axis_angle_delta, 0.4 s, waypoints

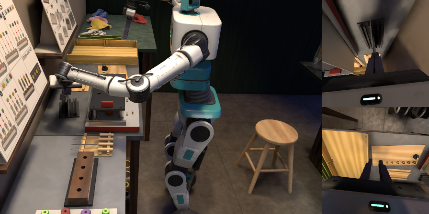R 398 -349 212, 21 0 -98, -1 100 0, 26. L 609 181 101, 18 -68 -71, 97 25 1, 2. Base. Camera 218 1464 806, -3 -86 -51, -100 0 7

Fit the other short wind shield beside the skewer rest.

right position: 0.0 0.0 0.0
left position: -6.1 -0.5 14.0; rotation: -0.36 0.92 0.16 0.4; gripper: 0.0
base: 0.0 0.0 0.0
